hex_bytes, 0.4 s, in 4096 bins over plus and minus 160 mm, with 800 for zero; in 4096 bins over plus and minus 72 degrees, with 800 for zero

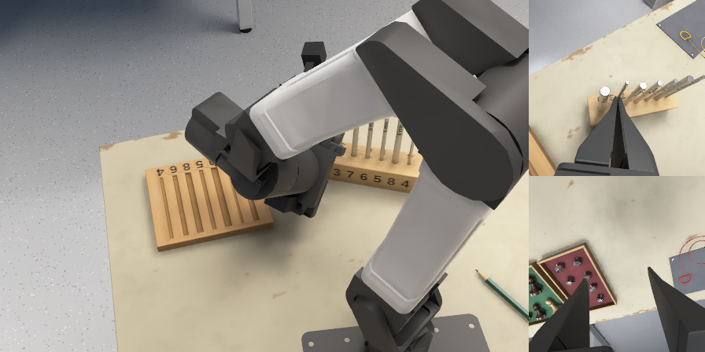R 686 513 621, 2 100 4, -100 3 -7, 75. L 71 573 579, 44 65 62, 82 -1 -57, 2. Camera 648, -3 75 67, 100 4 0

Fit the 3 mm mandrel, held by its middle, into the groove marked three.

8008008008008008000008BA81775E7F87FD7F7FFF
